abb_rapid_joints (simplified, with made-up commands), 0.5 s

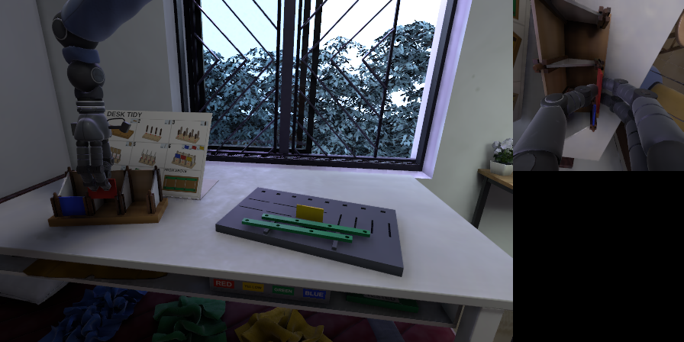R joints 102 19 -115 113 -68 5 -26, 624 -11 116, -6 -3 -100, -88 -47 7, 0, tips 0 -11 177, 15 12 178, -15 11 178. Torso joints 727. Base. Camera 147 -626 367, 89 34 -31, 36 -93 1
MoveAbsJ [101.7,19.3,-115.2,113.4,-68.1,5.4,-26.0], v10, fine, tool0;
g_MoveTo 0.0;
Set_thumb [0.0,-11.0,176.9];
Set_index [15.2,11.7,177.8];
Set_middle [-15.2,11.0,178.4];
Set_torso [727.4];
Set_base [0.0,0.0,0.0];

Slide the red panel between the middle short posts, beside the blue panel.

MoveAbsJ [100.1,19.0,-115.9,112.7,-67.4,3.9,-26.5], v20, fine, tool0;
Set_thumb [0.0,-5.4,175.0];
Set_index [15.2,8.2,176.4];
Set_middle [-15.2,6.0,176.4];
